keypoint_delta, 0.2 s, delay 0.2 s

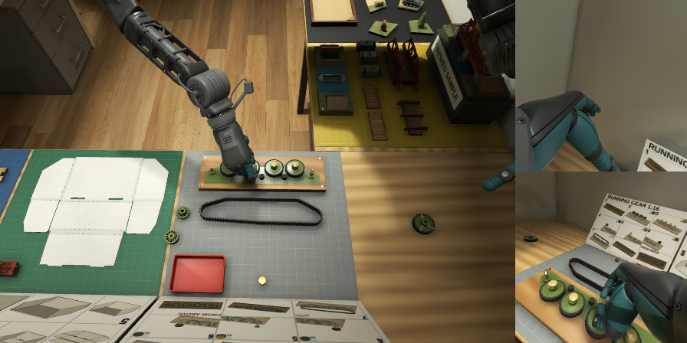R -26 699 431, 33 94 1, 14 -4 -99, 4, tips 18 33 106, 19 59 108, 7 45 63, -10 43 56. L 334 377 168, -52 63 -57, -65 15 75, 96, tips 15 12 123, 21 -106 124, 4 -106 125, -13 -107 122. Base. Camera 748, -2 86 52, 100 2 0

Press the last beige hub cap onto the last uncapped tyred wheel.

R492503513500500500502500510t500504497i501494497m500500500r500500500 L500500500 B500500500
